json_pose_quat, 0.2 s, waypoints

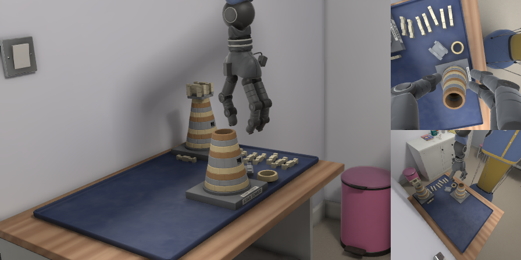R 619 -119 184, 0 0 -100, -95 33 0, 61, tips 0 -43 176, 15 41 178, -15 41 178. Base. Camera -23 945 515, 58 -77 -27, -81 -58 -7
{"arm": {"position": [0.619, -0.119, 0.184], "rotation": [0.002, 0.581, -0.814, 0.000], "gripper": 0.061, "thumb": [0.000, -0.043, 0.176], "index": [0.015, 0.041, 0.178], "middle": [-0.015, 0.041, 0.178]}, "base": [0.000, 0.000, 0.000]}

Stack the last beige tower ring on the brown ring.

{"arm": {"position": [0.616, -0.127, 0.173], "rotation": [0.002, 0.639, -0.769, -0.001], "gripper": 0.062}}
